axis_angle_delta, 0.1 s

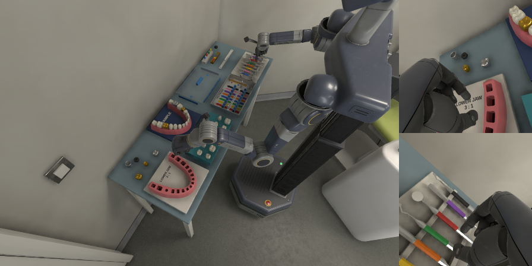R 406 -488 82, 0 0 -100, 11 -99 0, 8, tips 15 30 124, 15 63 126, 6 44 74, -10 40 66, -21 39 60. L 475 415 174, 0 0 -100, -97 -26 0, 8, tips 15 -31 124, 15 -63 125, 6 -44 75, -10 -40 66, -21 -39 60. Base. Camera 201 781 1025, 25 -48 -84, -89 -46 0

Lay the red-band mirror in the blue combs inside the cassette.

right position: -0.3 -3.0 -1.1; rotation: -0.02 0.01 -1.00 6.8; gripper: 0.8; thumb: 0.0 0.0 0.0; index: 0.0 0.0 0.0; middle: 0.0 0.0 0.0; ring: 0.0 0.0 0.0; little: 0.0 0.0 -0.1
left position: 0.0 0.0 0.0; gripper: 0.8; thumb: 0.0 0.1 0.1; index: -0.1 -0.1 0.0; middle: 0.0 0.0 0.0; little: 0.0 0.0 0.0
base: 0.0 0.0 0.0
